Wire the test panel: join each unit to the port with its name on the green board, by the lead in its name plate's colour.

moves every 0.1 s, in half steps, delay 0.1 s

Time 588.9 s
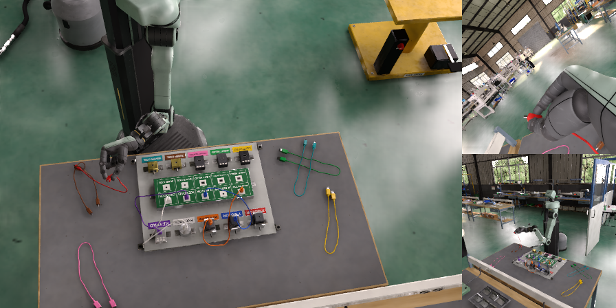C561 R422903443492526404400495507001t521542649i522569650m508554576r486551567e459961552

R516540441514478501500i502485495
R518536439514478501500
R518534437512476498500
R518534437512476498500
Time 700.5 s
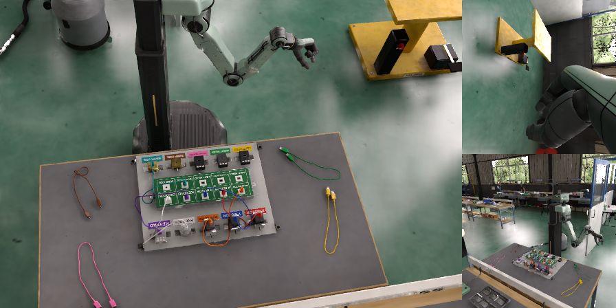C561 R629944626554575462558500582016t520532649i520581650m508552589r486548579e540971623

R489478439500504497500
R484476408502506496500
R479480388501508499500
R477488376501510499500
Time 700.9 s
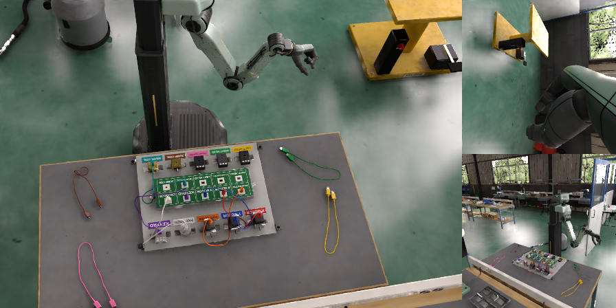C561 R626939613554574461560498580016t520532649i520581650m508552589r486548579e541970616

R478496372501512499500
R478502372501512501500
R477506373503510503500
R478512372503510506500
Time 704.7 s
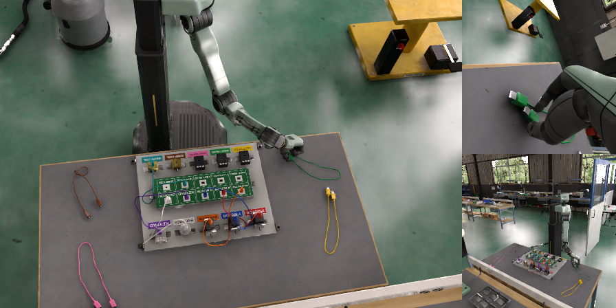C561 R608983518523594474576500565009t520537649i520579651m508552589r486548579e529960574

Rt499505500
Rt500505500
Rt500505500
Rt500501499i500497499
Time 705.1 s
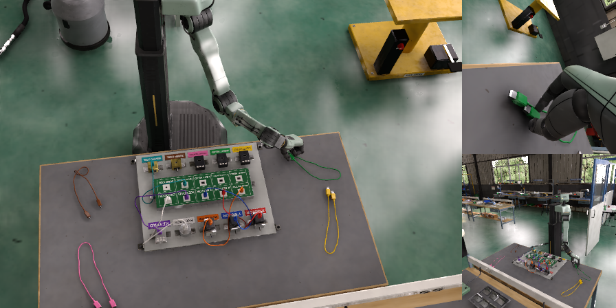C561 R608983518523594474576500565003t519543649i520579650m508552590r486548579e529960574

Rt500503499i501494499m500500498r500501498
Rm500500496r500501497
Rr500500497
Rm500500497r500500497
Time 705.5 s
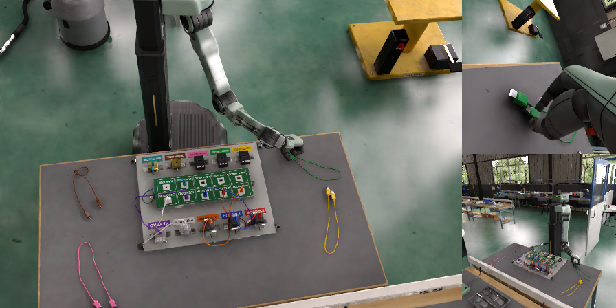C561 R608983518523594474576500565002t519545649i520579650m508553588r486549577e529960574

Rm500500498
Rm500500498
hold
R500506497500502503500
R500506497504506504500
R500506494510514507500
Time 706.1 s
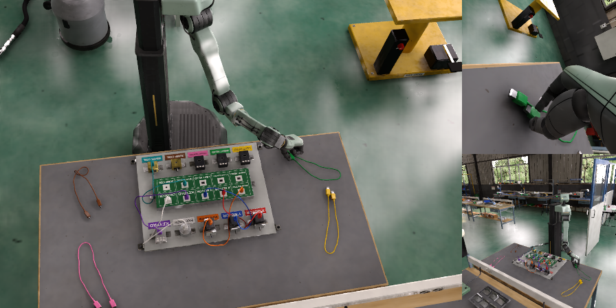C561 R608983518522594474576500565002t519545649i520579650m508553584r486549575e529960574

R503504492514524512500
R503504489517528515500
R505506487521530513500
R505506487524532513500
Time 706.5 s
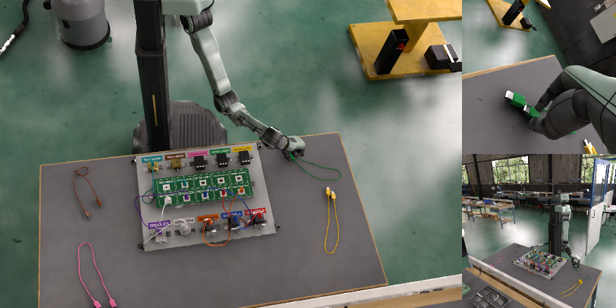C561 R608983517512597481585499552002t519544649i521578650m508553584r486549575e531958572

R502506487522534512500
R502506487522534512500
R502506487522532509500
R500508486524532508500
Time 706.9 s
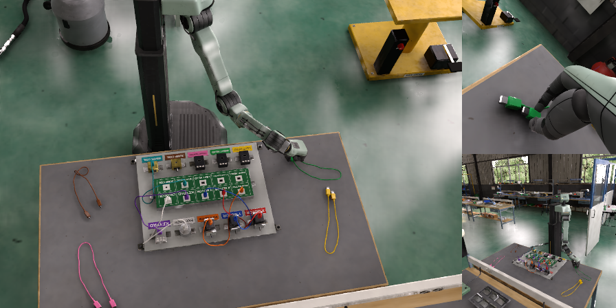C561 R609983516501600498595500530002t519544649i521577650m508553584r486549575e533954568

R500508486524532505500
R499508487525532504500
R499508490524534502500
R497508491524534502500
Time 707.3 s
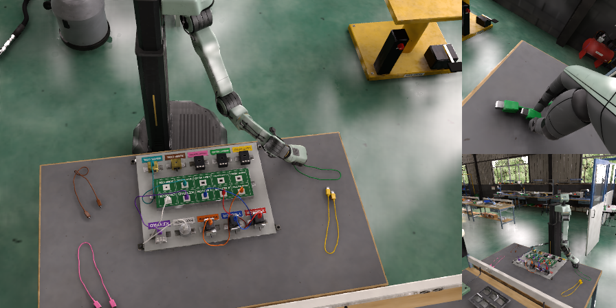C561 R609983514499599517600499507002t519543649i521577650m508553584r486549575e533952565

R496508493524532499500
R496508493524532496500
R495508494524532496500
R494508497526532495500
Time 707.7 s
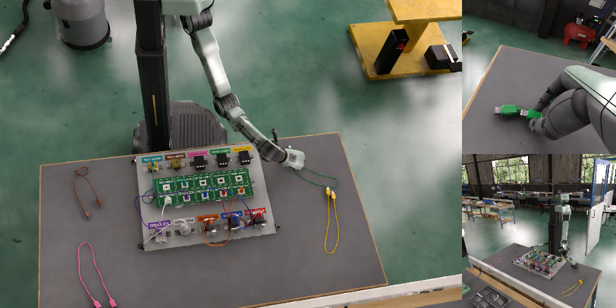C561 R609983513507594534598499482002t518544649i521577650m508553584r486549575e530953565

R496508498526532492500
R494510500524532491500
R494510500523532489500
R494510503523532489500
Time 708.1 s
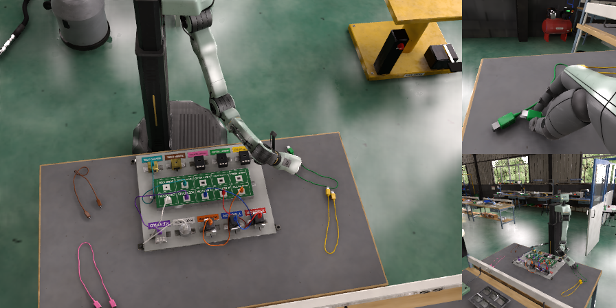C561 R608983513522585548591500459001t518544649i521578650m508553584r486549575e526957566

R494510503522530488500
R494510503517526489500
R497510503512518492500
R500508503507510496500
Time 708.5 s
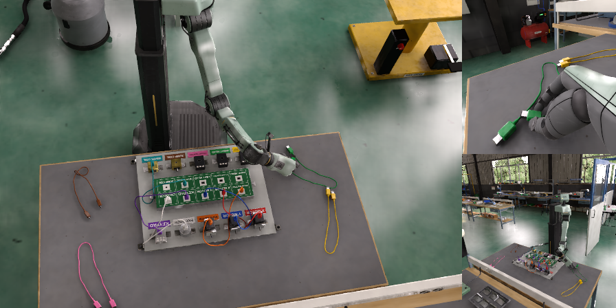C561 R608983513540575553580500440001t519544649i521578650m508553584r486549575e520963572

hold
R500506503501502499500
hold
hold
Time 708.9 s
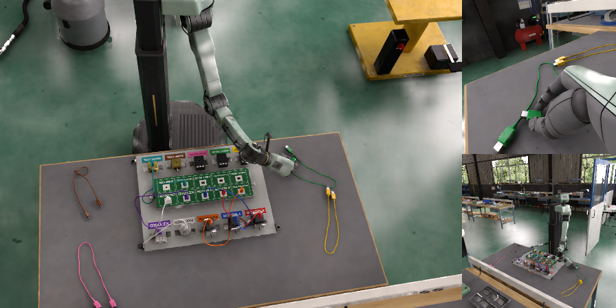C561 R608983513543572554578500437002t520544649i521578650m508553584r486549575e519964573

Rt499506498i501491498
Rt500511496i502486496m500500498r500501498
Rt500515495i502483495m500500496r500501497
Rr500501497
Rm500500496r500501497
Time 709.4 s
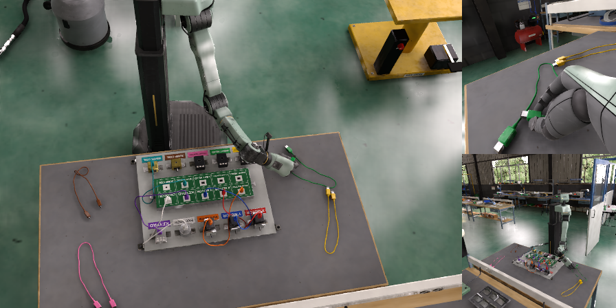C561 R607984513544572554577500437001t520545648i521576650m508553581r486550572e519964573

Rm500500497r500501497
R501504501m500501497r500501497
R501500501
R501490501499500501500
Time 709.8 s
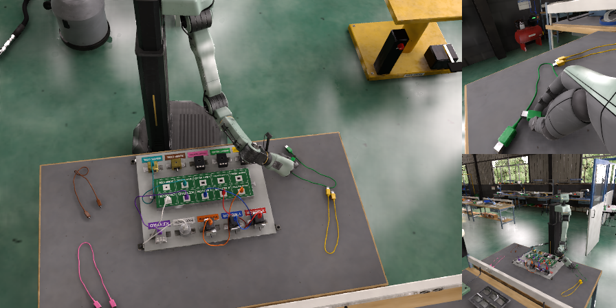C561 R608983513544572554577500437001t520545649i521576650m509553577r486551568e519964573

R499464501491498503500
R493434498483494502500
R480410494469490505500
R469398491457486507500
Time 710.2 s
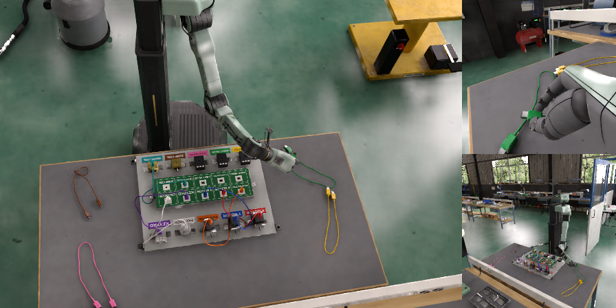C561 R607976513542576549578497438001t519545649i521576650m509554576r486551568e520964573

R454398486450482508500
R440406480446480510500
R424422472446482510500
R413436469446482510500
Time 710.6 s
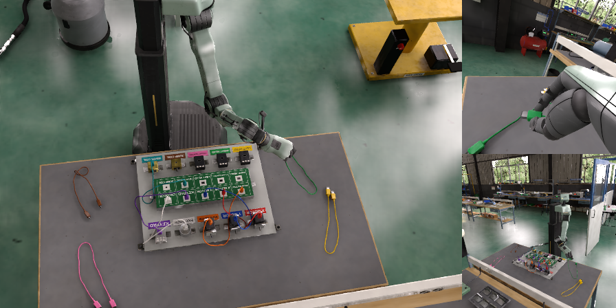C561 R595953507532593517587479455001t519545649i521576650m509554576r486551568e520960568

R403454465446480510500
R399472463447480511500
R396492463446482513500
R395510462444482511500
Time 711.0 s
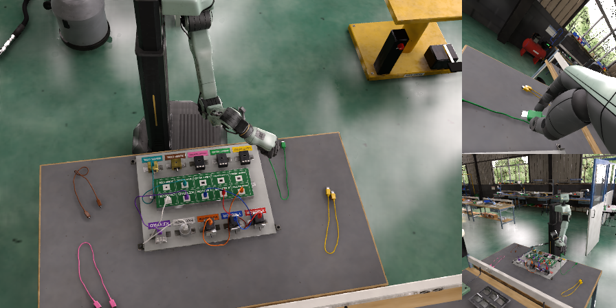C561 R573944498525595481593471478001t519545649i521576650m509554576r486551568e513960565

R402532463446482510500
R410548466449482510500
R427564475452484510500
R444576481453484509500
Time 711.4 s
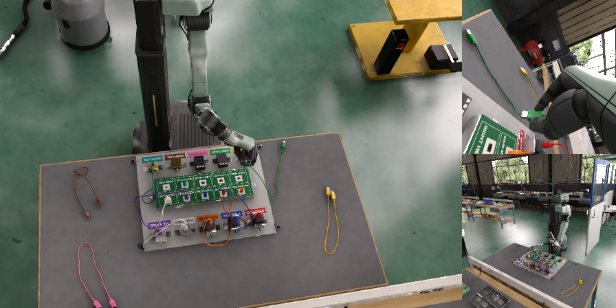C561 R552951489523582447597474503001t519545649i521576650m509554576r486551568e501968573

R463570490462488509500
R480552497473492506500
R493528498486496502500
hold
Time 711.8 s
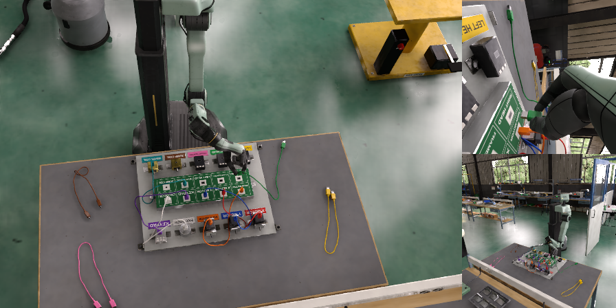C561 R545964486525567430597481516001t519545649i521576650m509554576r486551568e495975588

hold
hold
R500500500t500515495m500500499
hold
R503506500t500516494i503483495
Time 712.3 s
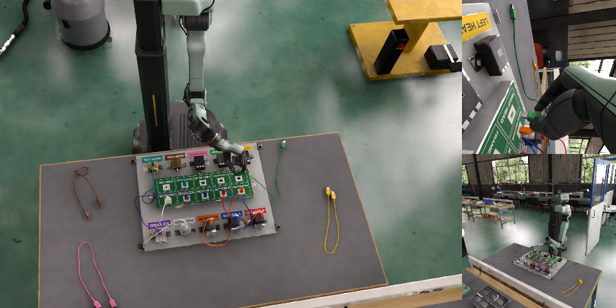C561 R545964486525567430597481517001t518545649i521576650m509554576r486551568e495976589

R503514500500498500500
R503518500500496500500t502516495
R503516497500496500500
R501512499
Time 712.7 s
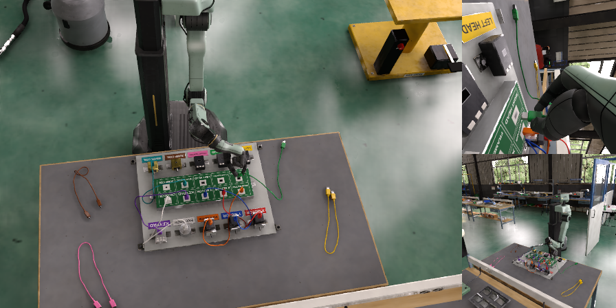C561 R545967486526567430597481518001t517545648i521576650m509554576r486551568e495976589

R500508500
R500506500
R500506500
hold
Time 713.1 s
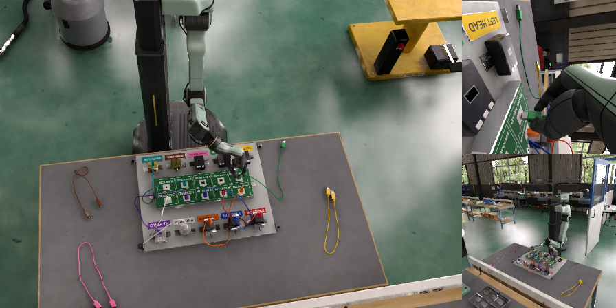C561 R546969486527567430596481519001t517545649i521576650m509554576r486551568e495976590

hold
R500500503
R500502506
R500502506
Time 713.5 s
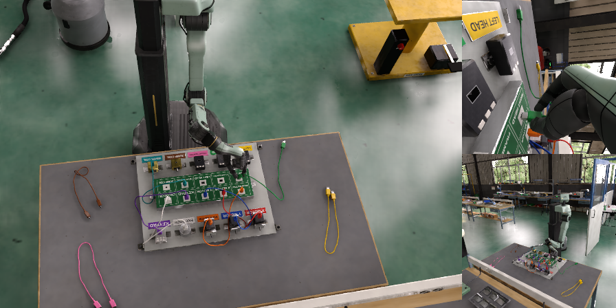C561 R546970486527567430596481519001t517545649i521576650m509554576r486551568e495976590

R498502504t504516494i502484495
R500502500
R504502496
R507502493
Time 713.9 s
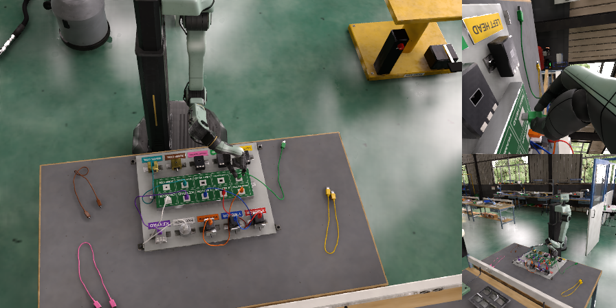C561 R546970486527567430596481519001t517545648i521576650m509554575r486551568e495977591

R507502493
hold
R500502500
R497504503
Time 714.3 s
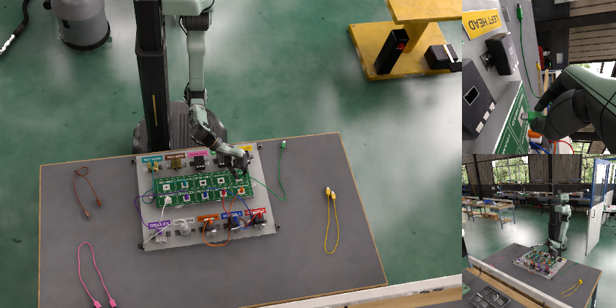C561 R547970485527567430596481519001t517544648i521576650m509554575r486551568e495976590

R497504506
R495504510
R497504511
R498504510
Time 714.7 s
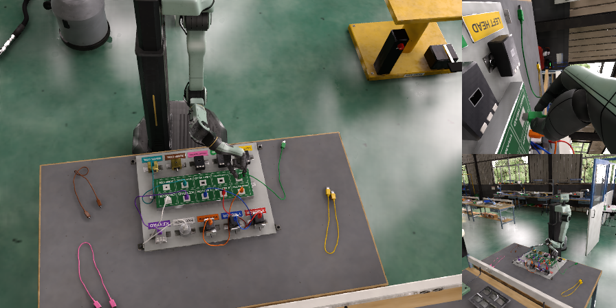C561 R546971486527567430596481519001t517545648i521576650m509554575r486551568e495977591

Rt506516495
R500500500
hold
hold
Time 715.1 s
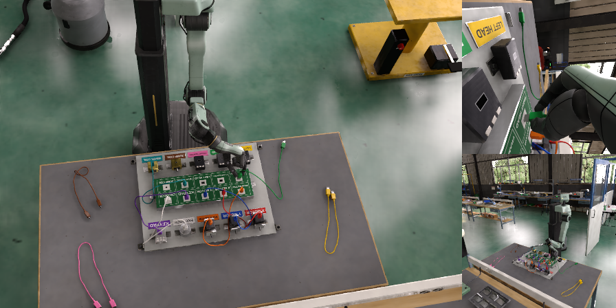C561 R546971488527567430596481519001t517545648i521576650m509554575r486551568e495977593

hold
hold
hold
hold
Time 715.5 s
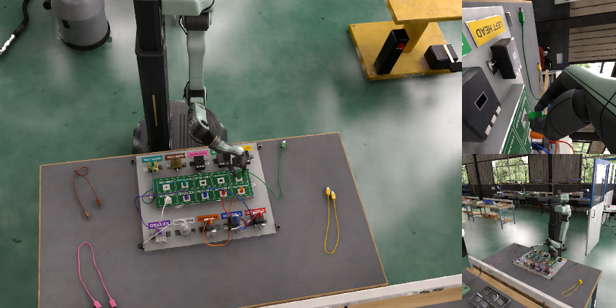C561 R546971488527567430596481519001t518545648i521576650m509554575r486551568e495977592

hold
hold
R501502499
R500506497t505518494i503483495
R500506497
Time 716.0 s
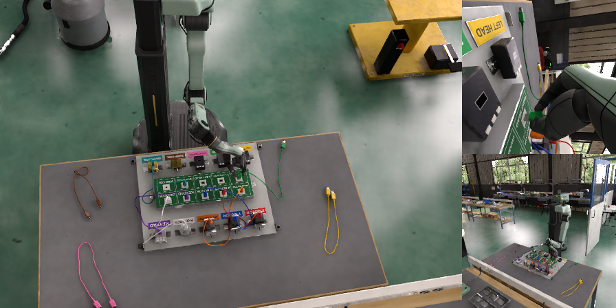C561 R546971487527567430596481519001t518545648i521576650m509554575r486551568e495977592

R500506497
R500506497
R500506500501502501500
R500504500
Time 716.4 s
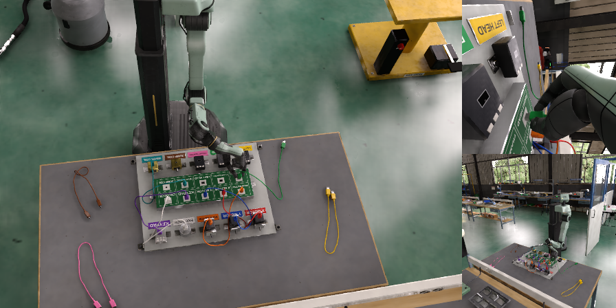C561 R545972487526567430596481519001t517545648i521576650m509554575r486551568e495977592

R501504499500500500500
hold
hold
hold
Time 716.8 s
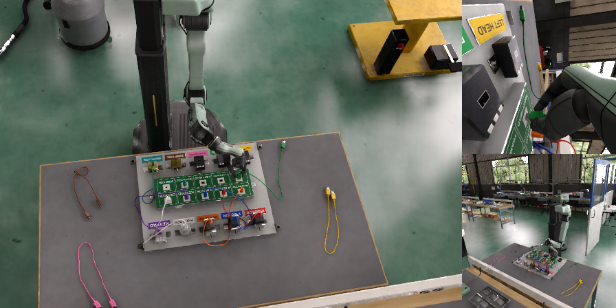C561 R545972487526567430597481518001t517545648i521576650m509554575r486551568e495977593

hold
hold
hold
R499508499
R497512497500498500500
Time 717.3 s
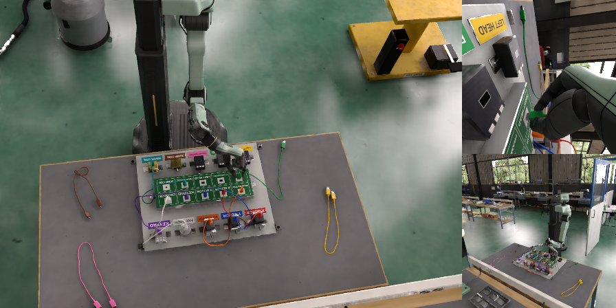C561 R545972487526567430597481518001t518545648i521576650m509554575r486551568e495977593

R497516497500496500500
R499516496t506516494
R500512497
R500512497501500501500
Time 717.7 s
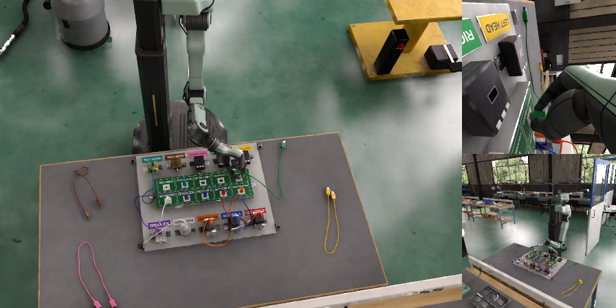C561 R545974487528566430596481520000t517546648i521577650m509554575r486551568e495977593

hold
R500510497
Rt507519493i503478492m500500501
R500514497t509530487i506467486
R499516496t509534485i506464484
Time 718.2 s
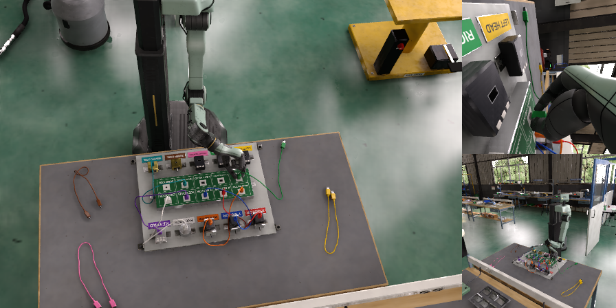C561 R545974487528566430596481520000t517546647i521577650m509554576r486551568e495977593

R499518496i507464484
R500520494
R500524494t510533485m500500499
R499524493t508534484
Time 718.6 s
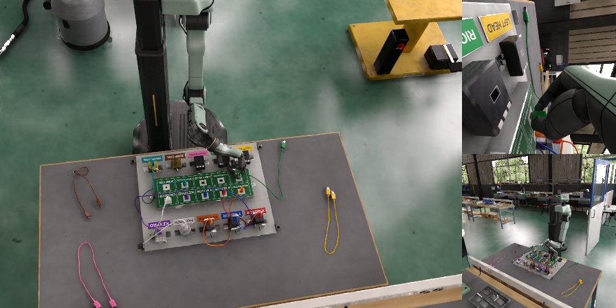C561 R545974487528566430596481520000t516547647i521576650m509554576r486551568e495977593

R499524493
hold
hold
hold
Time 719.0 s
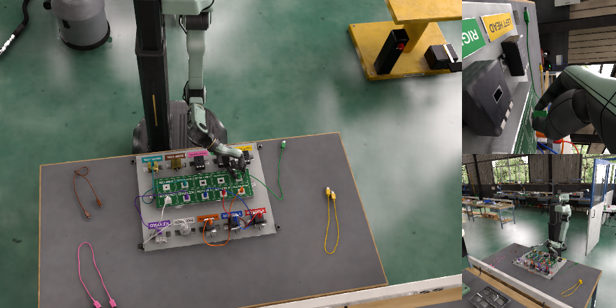C561 R545975487528566430596481520000t515548647i521577650m509554575r486551568e495977593

R499524493
R499526493
R499526493
R500528492
hold
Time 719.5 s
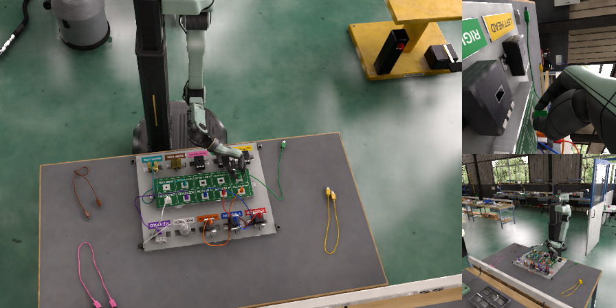C561 R545975487528566430596481520000t514549646i520578650m509554575r486551568e494977593

hold
hold
R500512492t505516494i503480494
R499504493t500501500i500499500
R499502493t500499500i500501500
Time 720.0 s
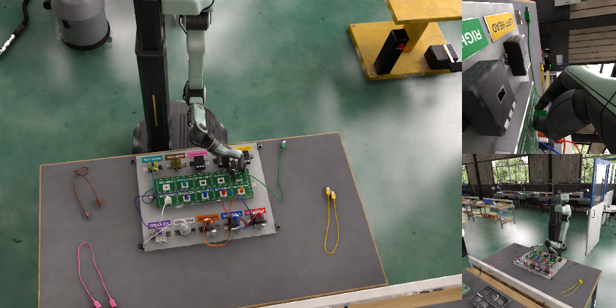C561 R545975487528566430596481520000t514549647i520578650m509554575r486551568e494977593

hold
Rt500499500i500499500
Rt501498500i500499500
Rt501494500i500503499m500500501r500500501
R500502497t504485502i500505499m500499506r500498505
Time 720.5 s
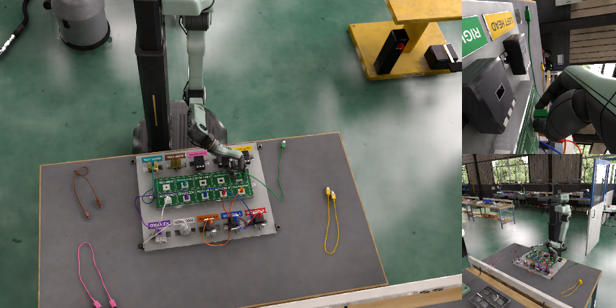C561 R545976486527567431596481520001t513547646i520581651m509554575r486551568e495977593

Rt506485502i500501499m500498508r500497507
Rt507483503i499501500m499499508r500499506
Rt509480502i499503500m499500507r500499505
Rt510479502i499505500m500501505r500500504
